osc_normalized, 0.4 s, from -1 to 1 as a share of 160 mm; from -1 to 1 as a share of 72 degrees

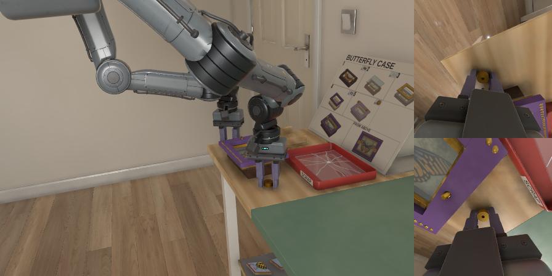R 438 -81 13, 0 0 -100, 82 -58 0, 28. L 432 223 13, 0 0 -100, 82 -57 0, 31. Base. Camera 90 -893 474, 21 91 -35, 96 -26 -9

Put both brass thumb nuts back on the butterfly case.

[0.001, 0.001, 0.041, 0.000, 0.000, 0.000, 1.00, -0.001, 0.001, 0.041, 0.000, 0.000, 0.000, 1.00, 0.000, 0.000, 0.000]
